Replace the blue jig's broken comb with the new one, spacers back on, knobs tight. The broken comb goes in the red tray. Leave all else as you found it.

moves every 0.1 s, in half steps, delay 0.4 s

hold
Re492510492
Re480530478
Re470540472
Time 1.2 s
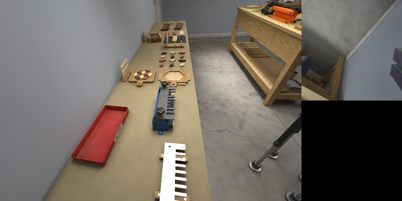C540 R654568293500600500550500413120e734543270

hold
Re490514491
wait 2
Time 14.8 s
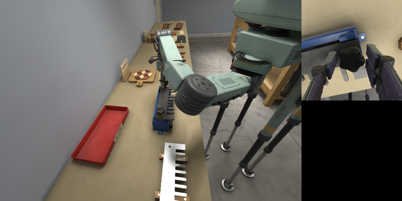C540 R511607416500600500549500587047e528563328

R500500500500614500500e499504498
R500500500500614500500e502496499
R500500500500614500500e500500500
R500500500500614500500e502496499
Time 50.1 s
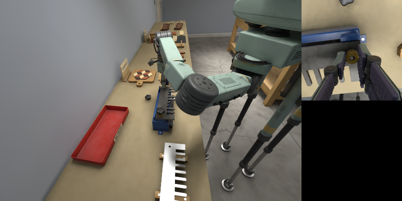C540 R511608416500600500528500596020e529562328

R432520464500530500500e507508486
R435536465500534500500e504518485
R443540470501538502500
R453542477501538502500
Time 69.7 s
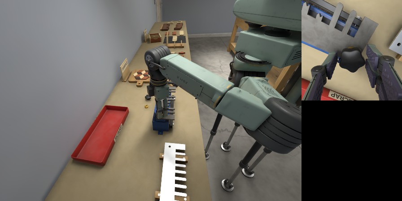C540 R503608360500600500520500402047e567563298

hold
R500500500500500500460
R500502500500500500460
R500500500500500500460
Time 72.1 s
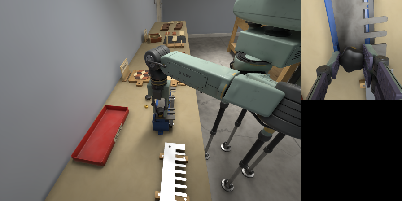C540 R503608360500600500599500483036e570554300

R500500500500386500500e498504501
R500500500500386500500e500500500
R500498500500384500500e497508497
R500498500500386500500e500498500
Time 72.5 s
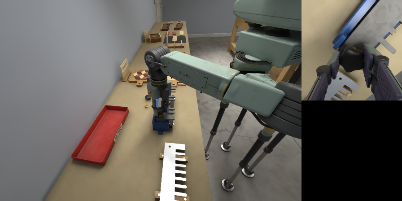C540 R503607360500600500580500560036e570554300

R500498500500386500500e500500500
R500498500500386500500e503494501
R500498500500384500500e500502500
R500498500500382500500e501494502
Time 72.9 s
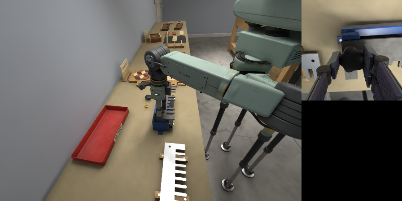C540 R503607360500600500512500599036e570554300

R500498500500384500500e500500500
R500498500500384500500e497506499
R500498500500384500500e497506499
R500498500500384500500
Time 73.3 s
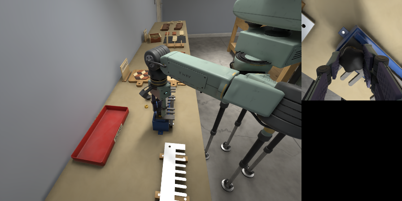C540 R503607360500600500437500578036e570554301

R500498500500394500500
R500498500500430500500
R500498500500470500500
hold
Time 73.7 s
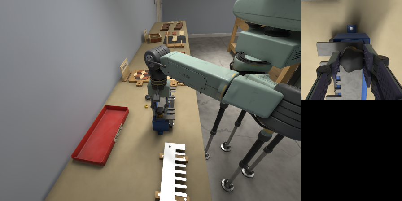C540 R503607360500600500400500507036e570554300

hold
hold
hold
hold
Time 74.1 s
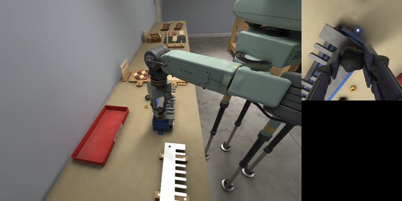C540 R503607360500600500409500458036e572548302

hold
hold
R500498500500500500511
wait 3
R500500500500524500500
R502500499500568500500e488536488
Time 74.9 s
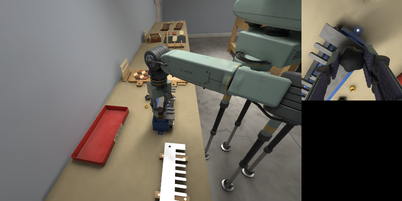C540 R503607360500600500409500458040e572548302

R500500500500602500500
R500500500500612500500
R500500500500614500500
R501500502500616500500e479550492
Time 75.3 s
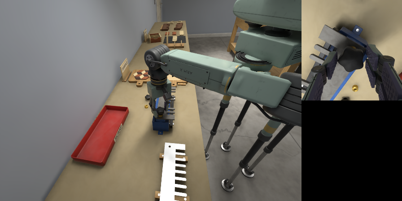C540 R503607360500600500405500468047e572549302

R500500500500614500500e485534496
R500500500500614500500e493512499
R500500500498612501500e500498500
R500502500498614501500e499494503
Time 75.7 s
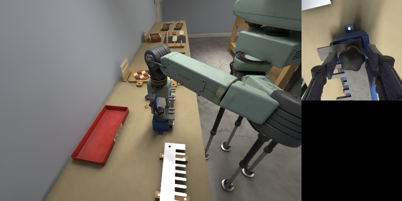C540 R503607360500600500411500545047e568558299

R500502500500614500500e501496502
R500498500500614500500e502498499
R500498500500616500500e497512497
R500500500500616500500e500500500
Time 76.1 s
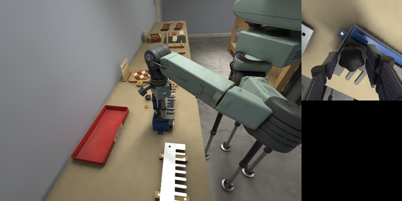C540 R503607361500600500471500596047e567563299

R500502500500616500500e500502500
R500500500500614500500e504492500
R500500500500614500500
R500500500500616500500e500500500
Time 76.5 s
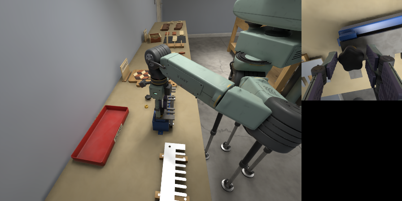C540 R503607360500600500549500587047e566563299

R500500500500616500500e500502500
R500500500500614500500e503488503
R500500500500616500500e500500500
R500500500500616500500e503492501
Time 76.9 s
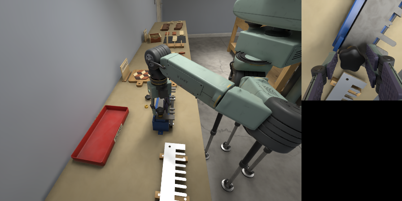C540 R503607360500600500597500525047e567563299

R500500500500614500500e498502501
R500500500500614500500e498502501
R500500500500616500500e499506498
R500500500500616500500e500498500
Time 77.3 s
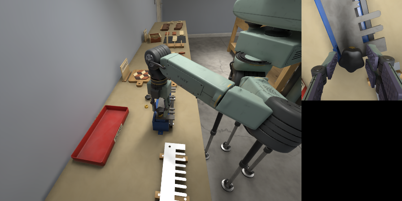C540 R503607360500600500585500447047e567563299

R500500500500614500500e500498500
R500500500500616500500
R500500500500590500500
R500500500500550500500
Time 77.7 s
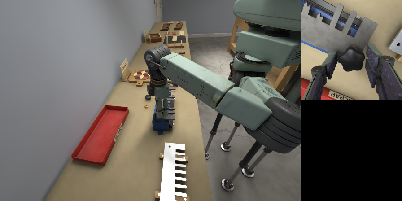C540 R503607360500600500522500402047e567563299

hold
hold
R500500500500500500460
R500500500500500500460
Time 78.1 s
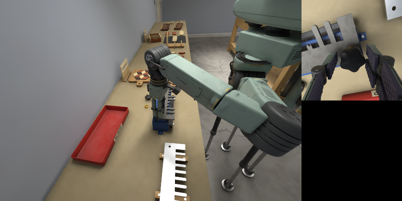C540 R503607360500600500453500412047e565566298

R500500500500500500460
R500500500500498500460
R500500500500500500490
R500500500500500500490
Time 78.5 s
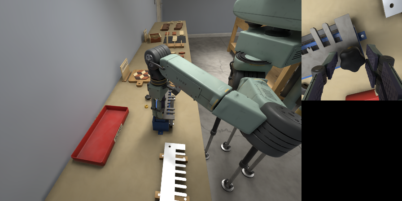C540 R503607360500600500451500413045e565566298

R500500500500500500490
hold
hold
hold
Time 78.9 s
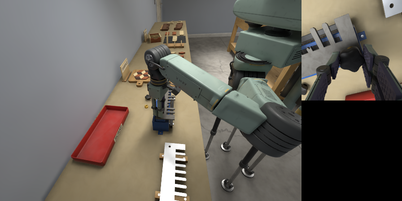C540 R503607360500600500451500413036e565566298

hold
hold
R500502500
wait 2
R500502500500454500500e510478502
R500502500500410500500
R500502500500386500500
R500502500500386500500
R500502500500384500500e521446513
R500502500500386500500e513464510
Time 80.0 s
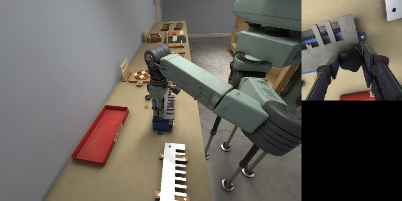C540 R503607360500600500470500405036e566565298

R500502500500386500500e504486505
R500502500500384500500e496506500
R500502500500386500500e500500500
R500502500500384500500e497506499
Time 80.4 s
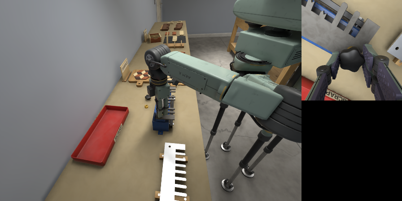C540 R503607360500600500547500412036e570555300

R500502500500384500500e501496502
R500502500500384500500e497504499
R500502500500386500500e501494502
R500502500500386500500e497504499
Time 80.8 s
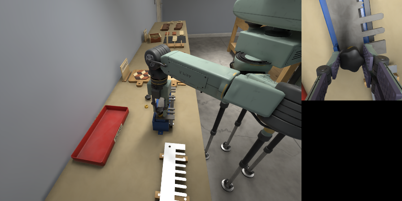C540 R503607360500600500596500473036e570554300

R502502499500384500500e500502500
R502502499500386500500e497508499
R502502499500384500500e499498503
R502502499502386499500e498502501
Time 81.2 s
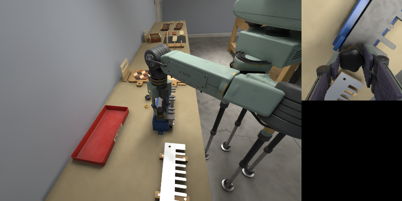C540 R503607360500600500586500551036e570554301

R502502499500386500500e503496501
R502502499500386500500e499504498
R502502499500388500500e502498499
R502502499500386500500e500502500
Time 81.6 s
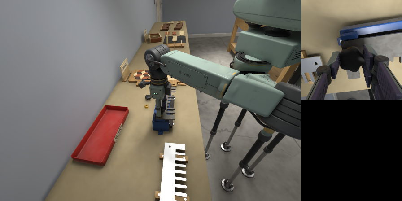C540 R503607360500600500522500598036e570554301

R503502501500386500500e499508498
R501502502500384500500e499506498
R501502502500386500500e499502498
R501502502500384500500e502498499
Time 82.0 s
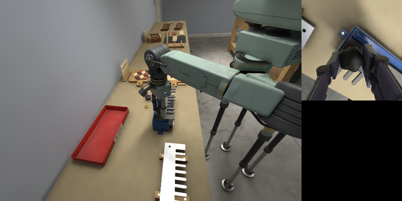C540 R503607360500600500446500584036e570553301

R500502500500386500500
R501502502500394500500
R501502502500428500500
R501502502500472500500
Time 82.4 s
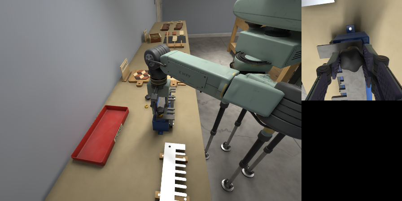C540 R503607360500600500402500518036e570554301

hold
hold
R501502502500500500511
hold
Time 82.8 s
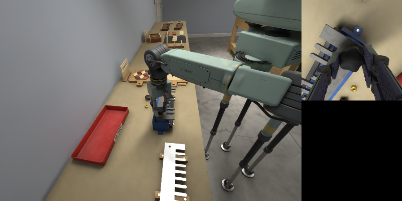C540 R503607360500600500409500458036e572548303

hold
R500500500
R500500500500508500500
R500500500500546500500e491528489
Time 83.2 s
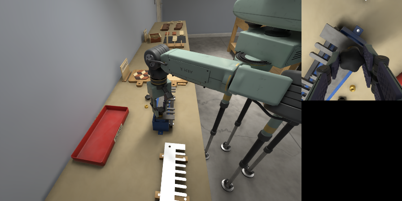C540 R503607360500600500410500457038e572548303

R500500500500588500500
R499500498500612500500
R500500500500612500500
R500500500500614500500
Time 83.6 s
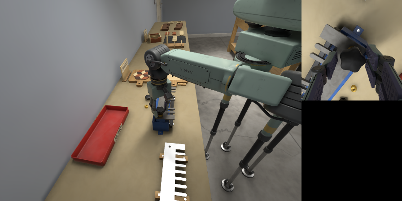C540 R503607360500600500408500461047e572548303

R500500500500614500500
R500502500500614500500e493524494
R500500500500616500500e495514498
R500500500500616500500e501494502
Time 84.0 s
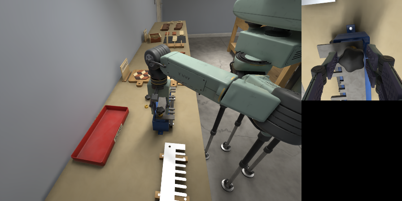C540 R503607361500600500407500536047e569557300

R498500501500614500500
R500500500500614500500e500500500
R500502500500616500500e500500500
R500500500500614500500e504492500
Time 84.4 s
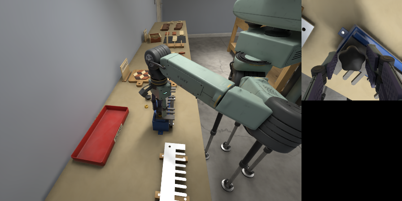C540 R503607360500600500461500592047e567563299

R500500500500616500500e500500500
R500500500500618500500e501494502
R500500500500614500500e502498499
R500500500500614500500e497506499
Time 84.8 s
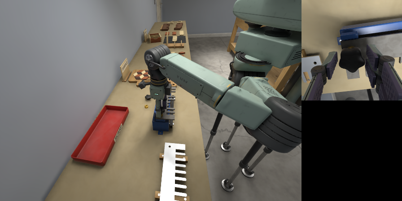C540 R503607360500600500539500592047e567563299

R500500500500614500500e499506498
R500500500500616500500e499504498
R500500500500614500500e504492500
R500502500500616500500
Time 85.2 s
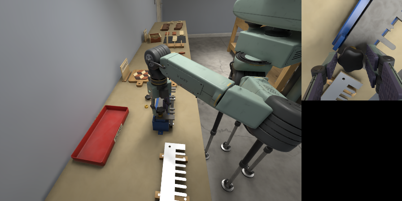C540 R503607360500600500594500535047e567562299

R500502500500614500500e502500499
R500500500500614500500e500502500
R500500500500616500500e505488502
R500500500500616500500e498502501
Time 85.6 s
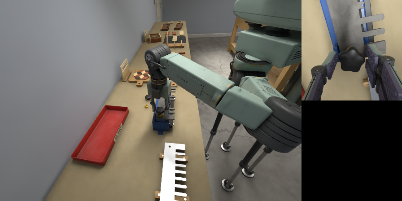C540 R503607360500600500590500456047e567562299

R500500500500614500500e500500500
R500500500500616500500e497506499
R500500500500606500500
R500500500500570500500
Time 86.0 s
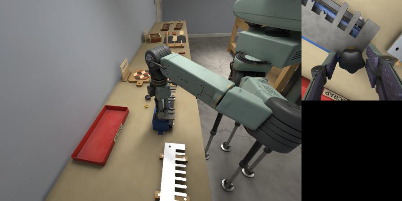C540 R503607361500600500531500405047e567563299

R500502500500528500500
hold
R500500500500500500460
R500500500500500500460
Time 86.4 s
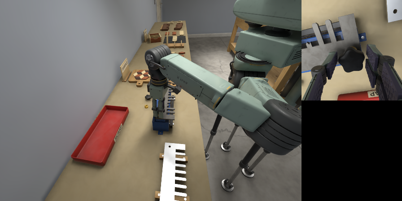C540 R503607361500600500456500410047e566564298

R500500500500500500460
R500500500500500500460
hold
hold
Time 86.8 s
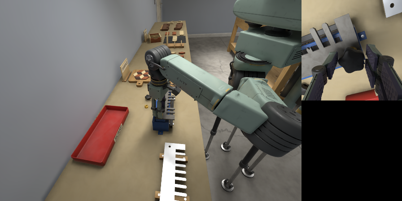C540 R503607360500600500451500413043e566566298

hold
hold
R500498500500454500500
R500498500500410500500e514458507
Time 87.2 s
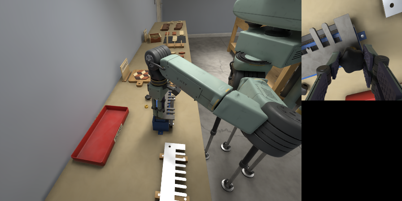C540 R503607360500600500451500413036e566566298

R500498500500386500500
R500498500500386500500
R500498500500384500500
R500498500500384500500e508476508
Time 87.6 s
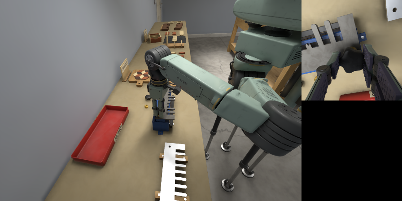C540 R503607360500600500469500405036e566565298

R500498500500386500500e504486505
R500498500500388500500e498502501
R500498500500388500500e501494502
R500498500500384500500e497504499
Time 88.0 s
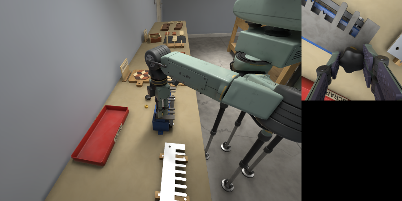C540 R503607360500600500548500412036e570555300

R500498500500384500500
R500498500500386500500e499504498
R500498500500386500500e499504498
R500498500500386500500e498510496
